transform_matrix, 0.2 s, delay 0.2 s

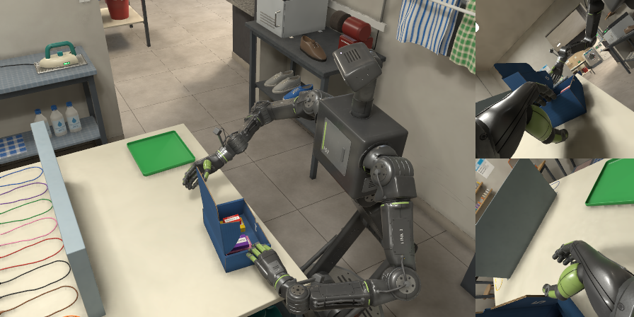R 546 -200 141, 65 70 -29, 59 -71 -39, 58, tips 15 13 125, 21 85 126, 4 85 125, -12 86 122, -27 88 109. L 425 162 54, 10 -69 -72, -11 71 -69, 71, tips 15 -6 124, 21 -90 125, 4 -93 125, -13 -88 121, -27 -87 109. Base. Camera 836 1026 1180, -28 -75 -60, -94 35 0
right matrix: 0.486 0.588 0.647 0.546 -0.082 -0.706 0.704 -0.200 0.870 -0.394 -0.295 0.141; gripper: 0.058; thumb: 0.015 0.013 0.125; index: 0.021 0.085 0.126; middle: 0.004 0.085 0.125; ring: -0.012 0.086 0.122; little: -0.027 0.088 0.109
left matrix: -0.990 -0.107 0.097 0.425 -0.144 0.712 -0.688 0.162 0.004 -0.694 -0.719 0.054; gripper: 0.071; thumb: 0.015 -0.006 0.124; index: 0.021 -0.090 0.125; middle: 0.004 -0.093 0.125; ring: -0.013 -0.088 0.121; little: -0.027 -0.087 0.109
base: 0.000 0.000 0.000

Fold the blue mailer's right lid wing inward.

right matrix: 0.485 0.654 0.580 0.525 -0.038 -0.647 0.761 -0.173 0.873 -0.392 -0.289 0.146; gripper: 0.066; thumb: 0.015 0.005 0.124; index: 0.021 0.086 0.126; middle: 0.004 0.084 0.125
left matrix: -0.990 -0.112 0.091 0.423 -0.144 0.733 -0.665 0.159 0.007 -0.671 -0.741 0.044; gripper: 0.055; index: 0.020 -0.083 0.126; middle: 0.004 -0.079 0.125
